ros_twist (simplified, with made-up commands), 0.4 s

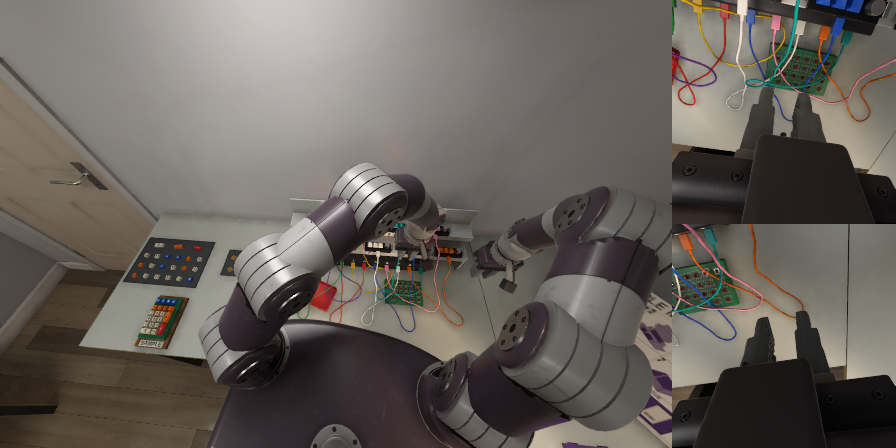R 414 -331 230, 7 1 -100, 14 -99 0, 23. L 422 -111 237, 8 1 -100, 14 -99 0, 21. Base. Camera 13 14 909, 57 13 -81, 22 -97 0

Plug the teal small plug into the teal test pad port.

right_twist: {linear: {x: 0.001, y: 0.000, z: 0.000}, angular: {x: 0.00, y: 0.00, z: 0.00}}
right_gripper: {position: 0.023}
left_twist: {linear: {x: -0.006, y: 0.000, z: 0.000}, angular: {x: 0.00, y: 0.00, z: 0.00}}
left_gripper: {position: 0.021}
cmd_vel: {linear: {x: 0.000, y: 0.000}, angular: {z: 0.000}}
